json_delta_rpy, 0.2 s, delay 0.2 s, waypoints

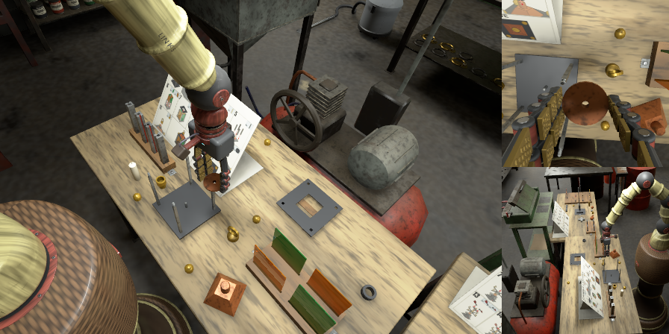R 461 -106 230, -1 -1 -100, -6 -100 1, 53. Camera 139 -424 863, 51 34 -79, 61 -79 6

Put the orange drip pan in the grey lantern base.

{"arm": {"position": {"x": -24.0, "y": 88.1, "z": 2.6}, "rotation": {"roll": 0.5, "pitch": 0.0, "yaw": -7.4}, "grip": 0.38}}
